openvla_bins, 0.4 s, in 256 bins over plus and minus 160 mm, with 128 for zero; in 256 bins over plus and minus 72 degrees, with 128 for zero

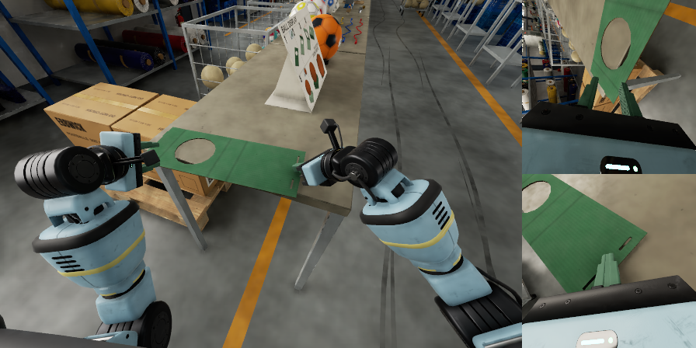R 101 -17 542, -43 1 90, 81 -43 39, 0. L -265 -47 489, 9 -22 97, -8 97 23, 38. Base. Camera 1204, 0 -68 -73

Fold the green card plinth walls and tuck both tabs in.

128 126 127 129 128 128 0 126 129 129 131 127 127 88 128 128 128
